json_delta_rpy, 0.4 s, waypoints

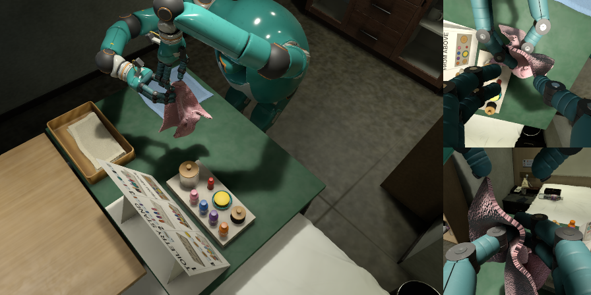R 525 104 304, -36 92 -17, 93 37 0, 0, tips 0 -8 146, 12 5 147, -12 6 148. L 519 116 372, 0 -1 -100, -98 -22 0, 35, tips 0 27 146, 12 -25 146, -12 -25 147. Base. Camera 942 719 1057, -43 -40 -81, -73 68 5

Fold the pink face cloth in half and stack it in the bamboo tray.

{"right": {"position": {"x": -0.1, "y": 0.0, "z": 0.1}, "rotation": {"roll": -0.1, "pitch": -0.1, "yaw": -0.2}, "thumb": {"thumb_x": 0.0, "thumb_y": 23.1, "thumb_z": -13.2}, "index": {"index_x": 0.0, "index_y": -18.5, "index_z": -9.5}, "middle": {"middle_x": 0.0, "middle_y": -19.4, "middle_z": -9.8}}, "left": {"position": {"x": 1.4, "y": 13.9, "z": 16.7}, "rotation": {"roll": -1.7, "pitch": 0.7, "yaw": 8.6}, "thumb": {"thumb_x": 0.0, "thumb_y": 0.5, "thumb_z": 0.0}, "index": {"index_x": 0.0, "index_y": -1.1, "index_z": -0.1}, "middle": {"middle_x": 0.0, "middle_y": -0.6, "middle_z": 0.1}}, "base": {"forward": -0.1, "left": 0.5, "turn_left": 0.0}}
